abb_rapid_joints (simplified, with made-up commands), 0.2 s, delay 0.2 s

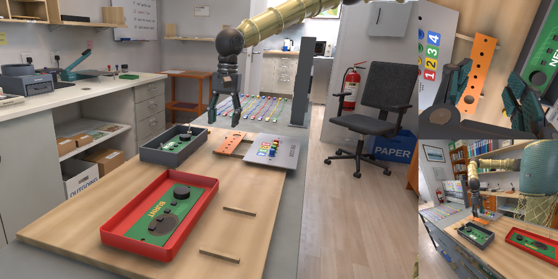R joints 97 31 64 99 95 64 -43, 740 -55 114, -1 6 -100, 95 32 1, 64. Torso joints 744. Camera 235 671 367, 57 -74 -34, -78 -62 3
MoveAbsJ [97.2,30.6,63.6,99.0,95.2,63.9,-43.4], v10, fine, tool0;
g_MoveTo 63.6;
Set_torso [743.5];

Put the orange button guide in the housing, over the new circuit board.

MoveAbsJ [97.0,29.8,61.0,101.5,91.4,63.9,-38.9], v80, fine, tool0;
